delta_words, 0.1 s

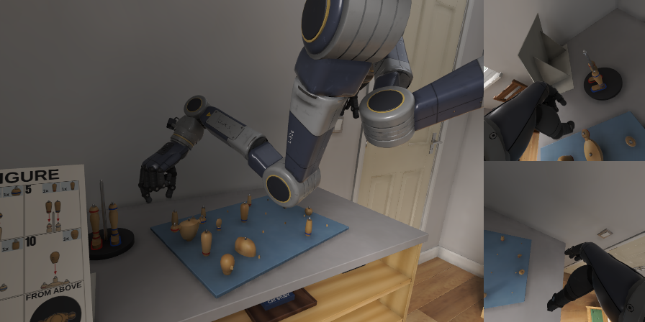R 323 25 835, 0 100 0, -19 0 98, 96, tips 15 -12 123, 21 106 124, 4 106 125, -13 107 122, -28 104 102. L -199 239 624, -1 100 0, 72 0 69, 23, tips 15 -21 124, 15 -73 125, 7 -43 74, -10 -40 65, -21 -39 60. Base. Camera 394, 1 22 97, 100 -4 0

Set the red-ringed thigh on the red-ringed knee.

R right 0 tipaway 0 L right 30 down 4 near 6 tipnear 2 cw 8 tipright 2 close 1t500500500i500500500m500500500r500500500l500499499 B500500500
